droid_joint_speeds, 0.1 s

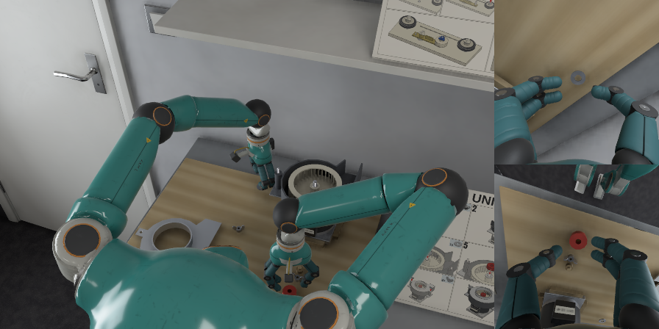R joints 106 49 -97 134 88 -66 -4, 283 -81 71, -1 0 -100, -33 94 1, 43, tips 0 -31 145, 12 30 147, -12 30 147. L joints 109 31 -118 58 -53 63 81, 589 117 51, 0 0 -100, 71 71 0, 39, tips 0 29 129, 12 -27 131, -12 -28 131. Torso joints 477. Base. Camera -441 -353 1207, 64 32 -70, 39 -92 -6

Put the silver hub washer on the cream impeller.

[-0.01, -0.01, -0.01, 0.01, -0.05, 0.01, 0.06, 0.66, 0.000, 0.000, 0.000, 0.000, 0.000, 0.000, 0.000, 0.000, 0.000, 0.00, 0.00, 0.00, -0.01, 0.00, 0.00, 0.00, 0.68, 0.000, 0.000, 0.000, 0.000, 0.000, 0.000, 0.000, 0.000, 0.000, 0.000, 0.000, 0.000, 0.00]
